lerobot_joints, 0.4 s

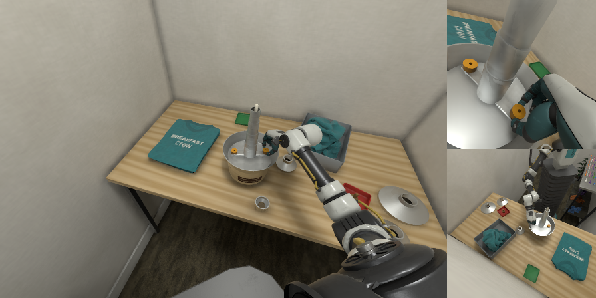R joints 12 39 89 47 -57 3, 527 -432 146, 14 17 -98, 99 -4 13, 11, tips 15 28 124, 15 65 125, 6 43 68, -10 40 60, -21 40 54. Torso joints 447. Base. Head -23 46. Camera 66 -37 751, 64 -27 -72, -39 -92 0
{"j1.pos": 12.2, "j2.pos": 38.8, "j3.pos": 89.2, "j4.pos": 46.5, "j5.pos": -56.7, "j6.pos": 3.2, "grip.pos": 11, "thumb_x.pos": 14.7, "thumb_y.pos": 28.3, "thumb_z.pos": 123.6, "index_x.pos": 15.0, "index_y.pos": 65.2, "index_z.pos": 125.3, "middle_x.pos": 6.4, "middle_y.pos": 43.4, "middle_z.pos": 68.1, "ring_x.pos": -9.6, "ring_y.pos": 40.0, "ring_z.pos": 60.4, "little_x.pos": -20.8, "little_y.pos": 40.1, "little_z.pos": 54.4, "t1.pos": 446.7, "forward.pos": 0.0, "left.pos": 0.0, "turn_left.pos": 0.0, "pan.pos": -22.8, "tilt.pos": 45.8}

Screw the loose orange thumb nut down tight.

{"j1.pos": 9.8, "j2.pos": 25.6, "j3.pos": 93.7, "j4.pos": 1.9, "j5.pos": -61.9, "j6.pos": 53.5, "grip.pos": 0, "thumb_x.pos": 17.4, "thumb_y.pos": 45.5, "thumb_z.pos": 118.5, "index_x.pos": 18.6, "index_y.pos": 45.7, "index_z.pos": 118.6, "middle_x.pos": 6.4, "middle_y.pos": 43.4, "middle_z.pos": 63.2, "ring_x.pos": -9.6, "ring_y.pos": 41.0, "ring_z.pos": 57.4, "little_x.pos": -21.1, "little_y.pos": 41.0, "little_z.pos": 51.8, "t1.pos": 446.8, "forward.pos": 0.0, "left.pos": 0.0, "turn_left.pos": 0.0, "pan.pos": -22.8, "tilt.pos": 45.8}
